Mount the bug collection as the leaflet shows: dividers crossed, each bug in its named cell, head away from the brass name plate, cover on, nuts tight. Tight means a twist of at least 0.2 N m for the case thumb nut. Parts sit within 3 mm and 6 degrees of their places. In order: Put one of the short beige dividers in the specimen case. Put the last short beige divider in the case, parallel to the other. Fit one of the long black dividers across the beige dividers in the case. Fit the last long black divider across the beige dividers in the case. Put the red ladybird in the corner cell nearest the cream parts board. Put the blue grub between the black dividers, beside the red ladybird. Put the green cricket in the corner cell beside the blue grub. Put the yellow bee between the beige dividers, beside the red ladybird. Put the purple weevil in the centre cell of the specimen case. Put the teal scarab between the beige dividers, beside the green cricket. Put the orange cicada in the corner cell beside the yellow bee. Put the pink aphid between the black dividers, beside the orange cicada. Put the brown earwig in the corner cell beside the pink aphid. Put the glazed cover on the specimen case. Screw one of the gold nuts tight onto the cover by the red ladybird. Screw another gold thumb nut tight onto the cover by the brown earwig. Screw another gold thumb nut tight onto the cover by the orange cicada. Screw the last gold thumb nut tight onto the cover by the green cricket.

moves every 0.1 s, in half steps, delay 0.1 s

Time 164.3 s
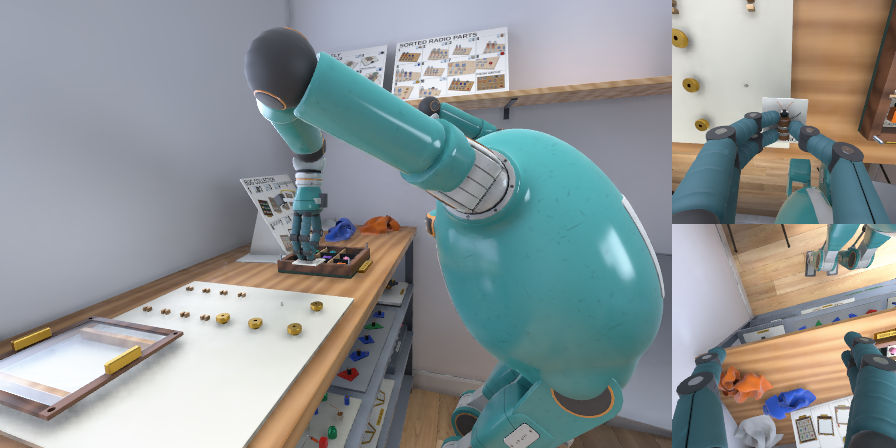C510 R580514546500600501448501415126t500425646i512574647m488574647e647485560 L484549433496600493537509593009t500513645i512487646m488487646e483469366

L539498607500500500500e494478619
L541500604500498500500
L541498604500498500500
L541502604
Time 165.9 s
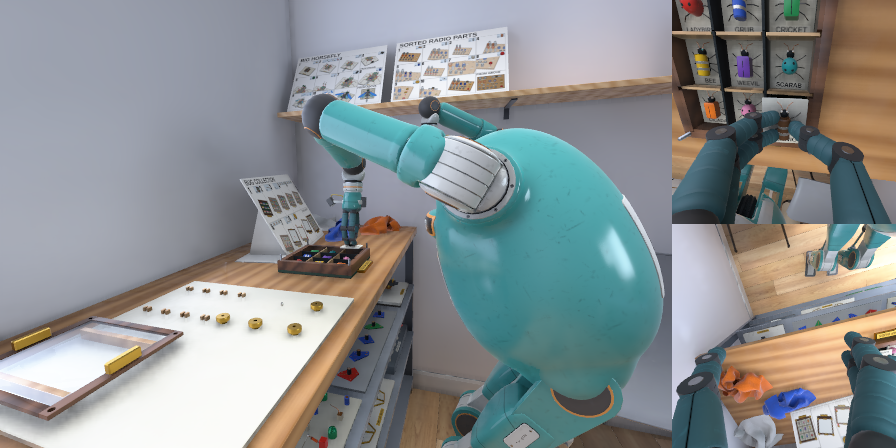C510 R580514546500600501448501414126t500425646i512574647m488574647e647485560 L510558501495599490534511593009t500513645i512487646m488487646e494474439

L500502500
L498504500
L498506500
L500506500498502500500
L500506500
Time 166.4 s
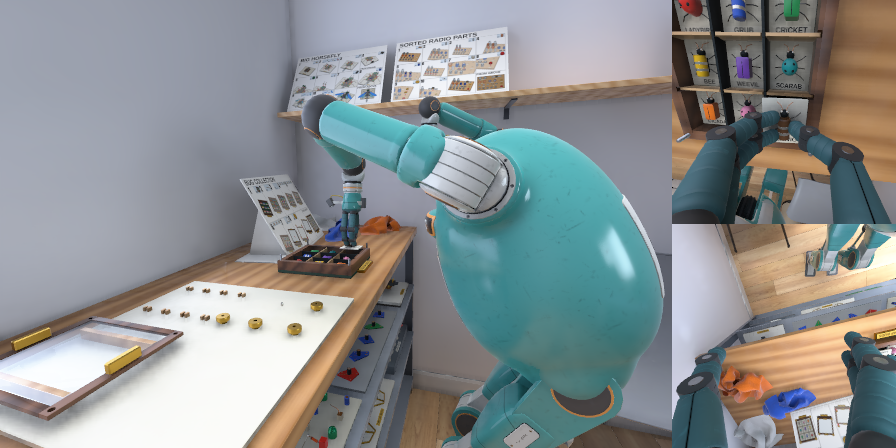C510 R580514546500600501448501415126t500425646i512574647m488574647e647485560 L509559501495599490534511593009t500513645i512487646m488487646e494475439

L500506500500500502500
L502506502
L504506502500500500500
L504508502
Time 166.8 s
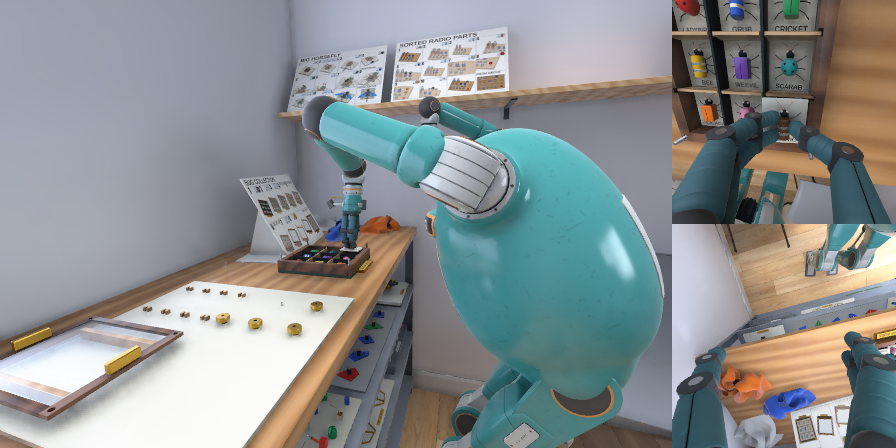C510 R580514546500600501448501415126t500425646i512574647m488574647e647485560 L510560501494599489535512593009t500513645i512487646m488487646e494475440

L502508502
L498506500502500498500
L496506498505500493500
L496508498507500489500e484506485
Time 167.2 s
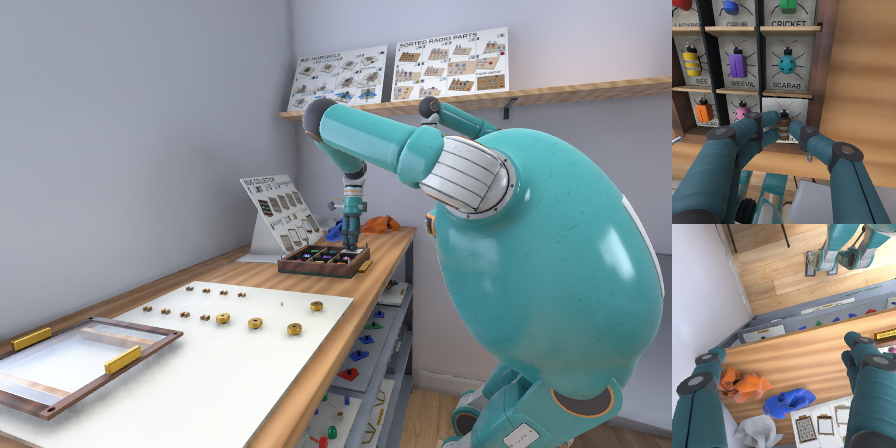C510 R580514546500600501448501415126t500425646i512574647m488574647e647485560 L510562501494599489535512593009t500513645i512487646m488487646e494476440

L496510498507500487500
L498510498505500489500
L498510498
L500510500
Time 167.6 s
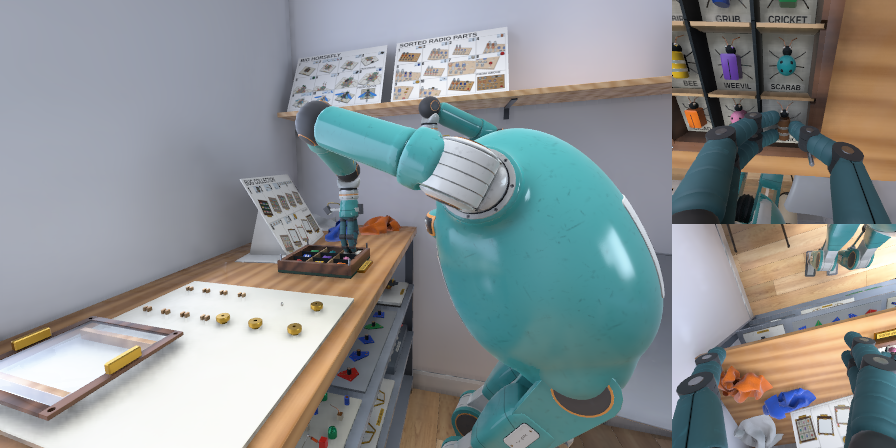C510 R580514546500600501448501414126t500425646i512574647m488574647e647485560 L509564501502600494535505593009t500513645i512487646m488487646e490478437

L500510500
L500510500
L500510500
L500508500
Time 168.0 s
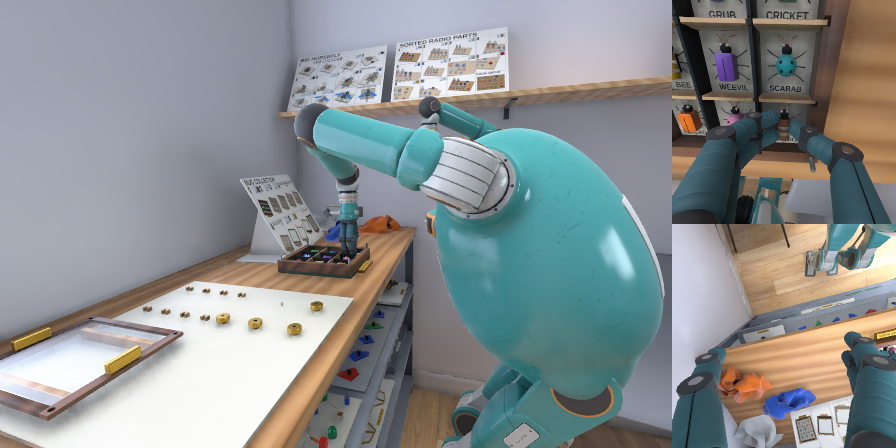C510 R580514546500600501448501415126t500425646i512574647m488574647e647485560 L509566501503600494535504593009t500513645i512487646m488487646e490480437

L500500500
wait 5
Li500506498m500506498
Lt500496499i500503499m500503499
L500498500t500501500i500499500m500499500
L500496500t500502500i500498500m500498500
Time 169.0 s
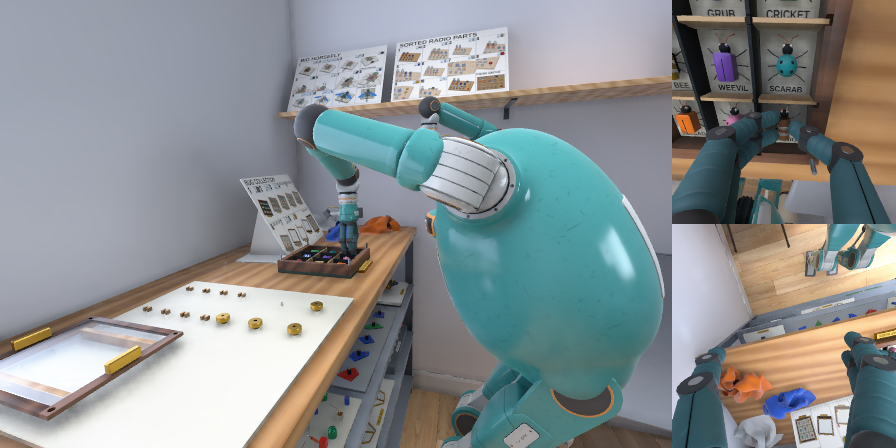C510 R580514546500600501448501414126t500425646i512574647m488574647e647485560 L509567501503600494535504593009t500513645i512487646m488487646e489480437

L500490500t500503500i500497500m500497500
L500476500t500504500i500496500m500496500
L498462496500498500500t500509500i500492500m500492500
L490446485500492500500t500512500i500488500m500488500
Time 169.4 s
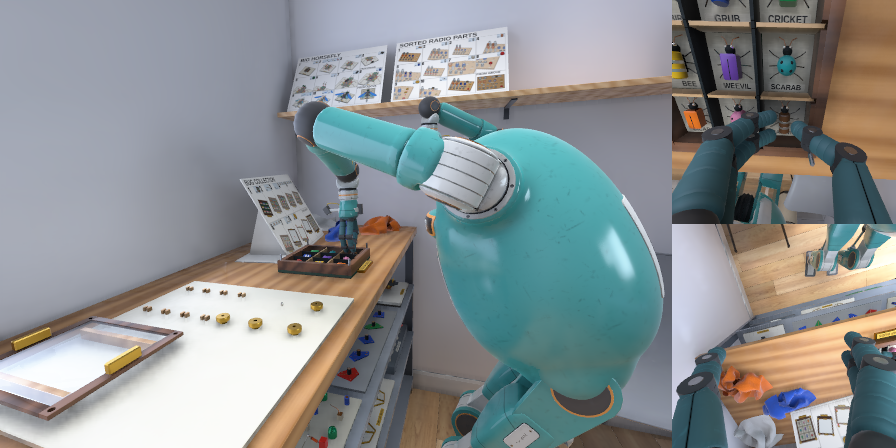C510 R580514546500600501448501415126t500425646i512574647m488574647e647485560 L509563501503600495535504594017t500517645i512483646m488483646e490478436

L483434470502484500500t500510500
L471440449504480500500t500506500
L459458432504476500500
L451480416504472500500e473474406
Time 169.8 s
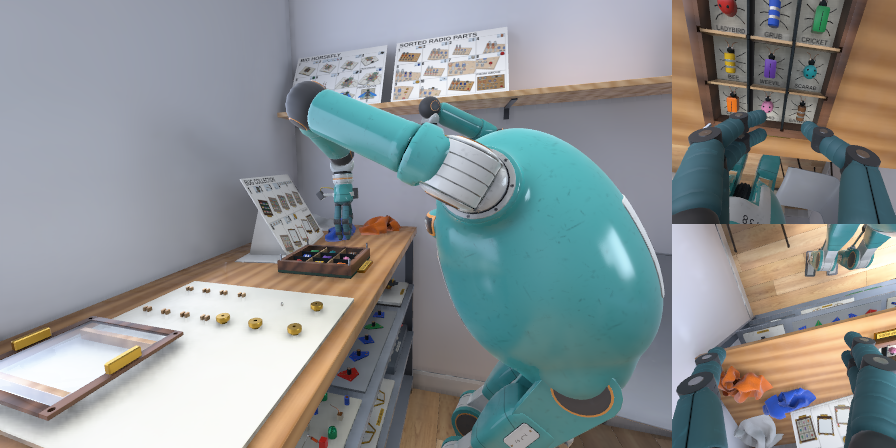C510 R580514546500600501448501414126t500425646i512574647m488574647e647485560 L504550492503600497523502597039t500528645i512473646m488473646e487471426

L447492409504472500500e474482398
L444498405502472500500e478490396
L444500405502472500500e485492393
L444502405504470500500
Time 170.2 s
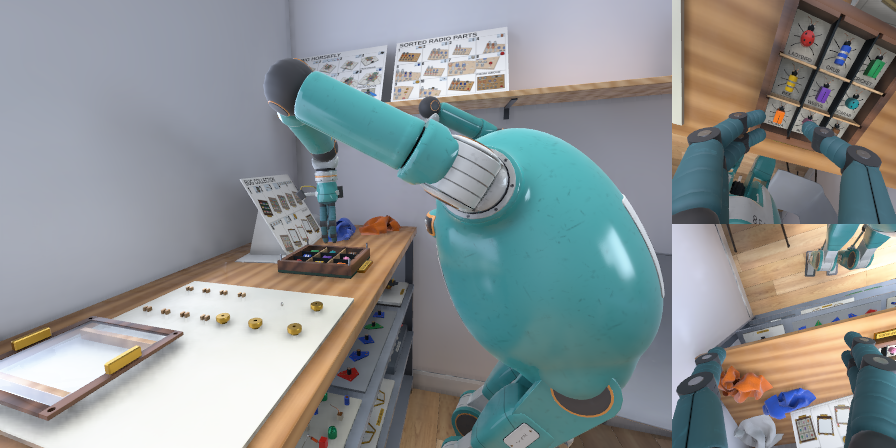C510 R580514546500600501448501415126t500425646i512574647m488574647e647485560 L493549472504600501502499600040t500529645i512472646m488472646e481466404

L444500407504470502500
L444500407502472502500
L444500407502472502500
L444502405504472502500e518516398
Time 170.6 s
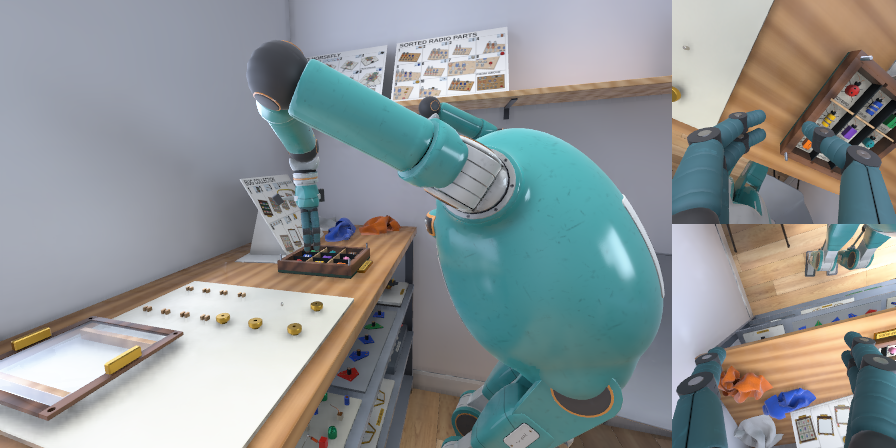C510 R580514546500600501448501414126t500425646i512574647m488574647e647485560 L482548454502600505483495598040t500529645i512472646m488472646e480468380

L446500405504472502500e526516399
L446498407502470502500
L444500407502470502500
L444502407502472504500
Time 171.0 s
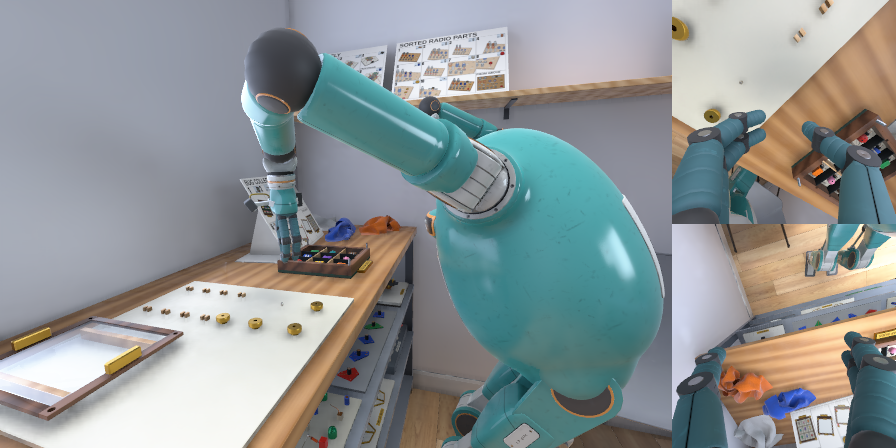C510 R580514546500600501448501414126t500425646i512574647m488574647e647485560 L469548431499600509459492591040t500529645i512472646m488472646e485472358

L444500405502472504500
L444500407502472504500
L444500407502472504500
L446500407502470504500
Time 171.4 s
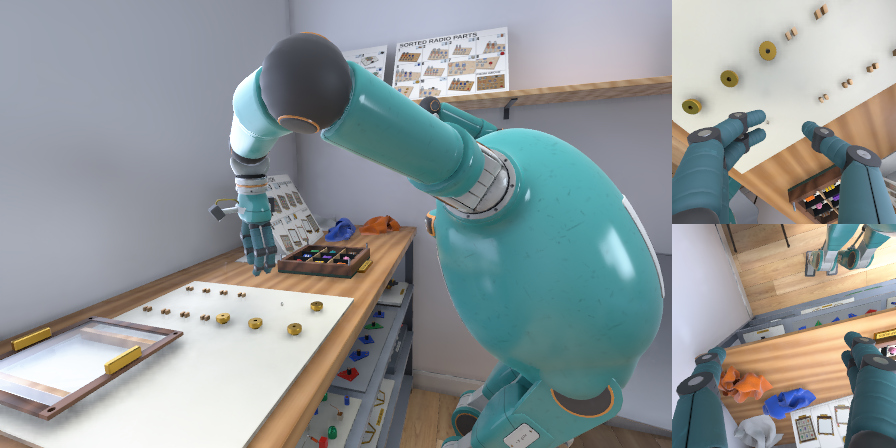C510 R580514546500600501448501415126t500425646i512574647m488574647e647485560 L456549411495599511441488580040t500529645i512472646m488472646e493480340

L446500407500470504500
L444500405500472504500
L444500405502472504500
L444500407502470504500
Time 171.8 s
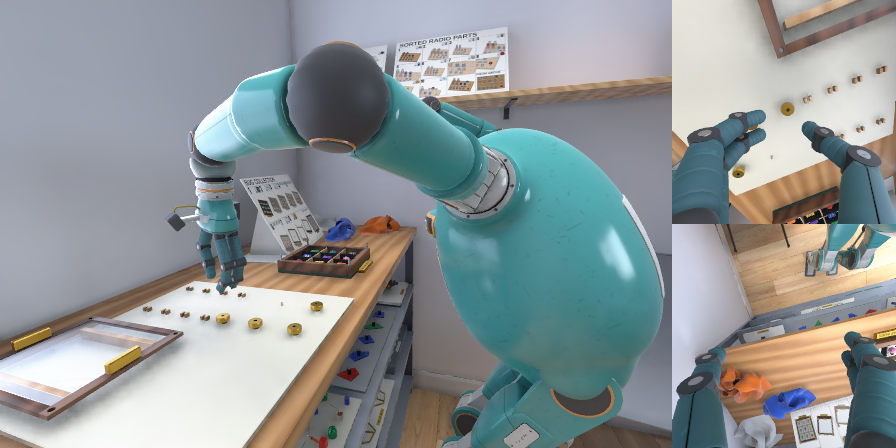C510 R580514546500600501448501415126t500425646i512574647m488574647e647485560 L446549392491599511427486567040t500529645i512472646m488472646e501486331

L445500409501470506500
L446502407501472506500e515514484
L447504409501472506500e509516489
L452510418500474504500
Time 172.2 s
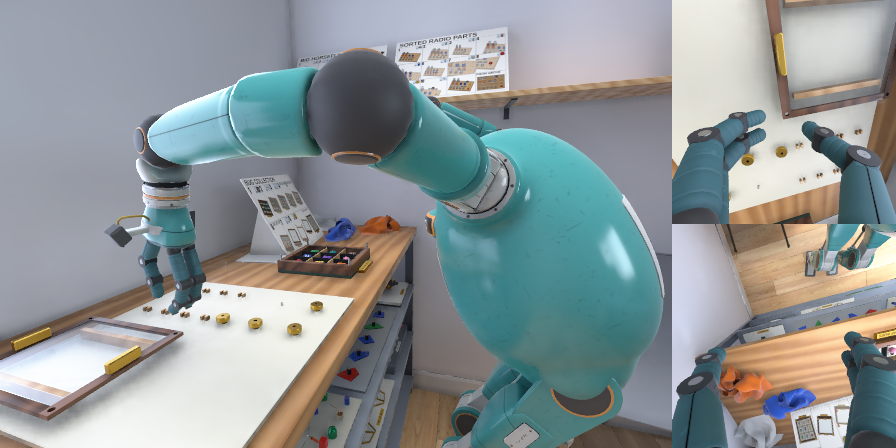C510 R580514546500600501448501414126t500425646i512574647m488574647e647485560 L433549369485598510413482546040t500529645i512472646m488472646e506489326

L459518430500476504500
L471524453498484504500
L486526477498490502500
L495516492
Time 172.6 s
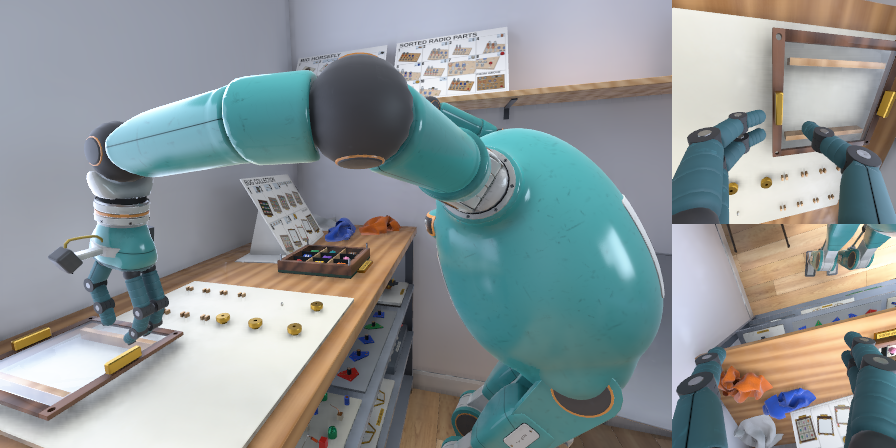C510 R580514546500600501448501415126t500425646i512574647m488574647e647485560 L425553356481598507408480533040t500529645i512472646m488472646e506489326

L498504498
hold
L500500500
L500504500t500496500i500504500m500504500
L500520502t500495500i500505500m500505500
